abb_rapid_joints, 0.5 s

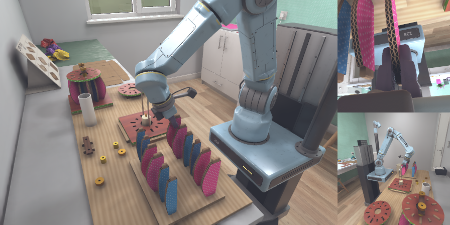R joints -24 24 -33 117 -12 77 -38, 410 -20 148, -39 0 -92, 0 -100 0, 7. Torso joints 447. Base. Camera 677 475 540, -38 -76 -53, -89 45 0
MoveAbsJ [-23.9,24.2,-33.4,117.5,-11.7,77.0,-37.6], vmax, fine, tool0;
g_MoveTo 7.4;
Set_torso [446.9];
Set_base [0.0,0.0,0.0];

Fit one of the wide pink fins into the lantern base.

MoveAbsJ [-18.3,17.6,-40.0,121.8,-12.7,81.2,-32.0], vmax, fine, tool0;
g_MoveTo 7.3;
